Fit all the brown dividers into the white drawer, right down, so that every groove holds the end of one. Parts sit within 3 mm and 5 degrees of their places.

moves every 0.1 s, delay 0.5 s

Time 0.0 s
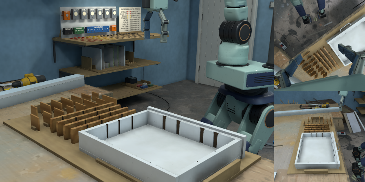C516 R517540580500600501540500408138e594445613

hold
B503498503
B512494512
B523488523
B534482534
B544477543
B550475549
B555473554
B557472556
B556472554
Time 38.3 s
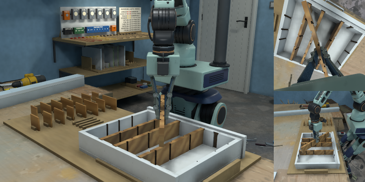C516 R523585486500600501597500477012e529464557

R505505493499507500500
R502504498
R500502500
hold
hold
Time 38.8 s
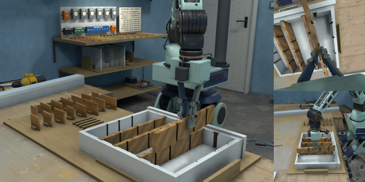C516 R537586473499600501573502431012e539471547

hold
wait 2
R500506501500501500500
R500513501499501500500
R500514500
R500511500
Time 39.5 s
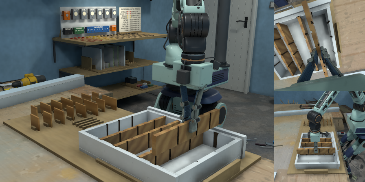C516 R537587472499600501571501430012e539472547

R500509500
R500508501
R500507500
R500508500
R500510500
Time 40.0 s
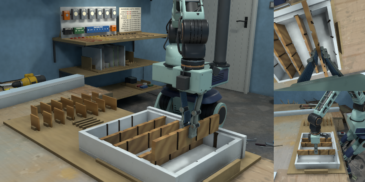C516 R537593472499600500571500429012e539474545

R500512500
R500515500
R500516500
R500515500
R500512500
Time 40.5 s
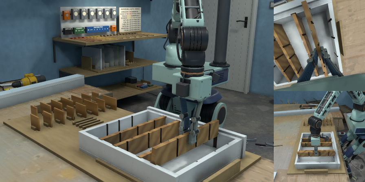C516 R537598472499600500571500430012e539476543

R500509500
R500506500
R500504500
R500502500
hold
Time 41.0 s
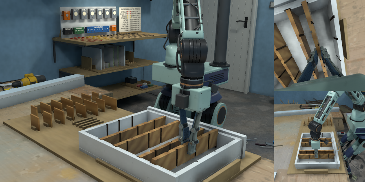C516 R537606472499600500571500430012e539480540

hold
R500500500
hold
hold
hold
R500500500500500500512
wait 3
R500497500
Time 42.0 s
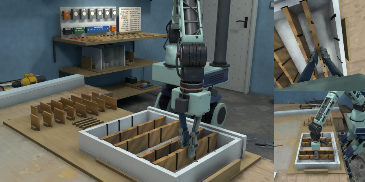C516 R537607472499600500571500430012e539481539

R500489500
R499479502
R496471507500498500500
R490471515500495500500
R481480529501491500500
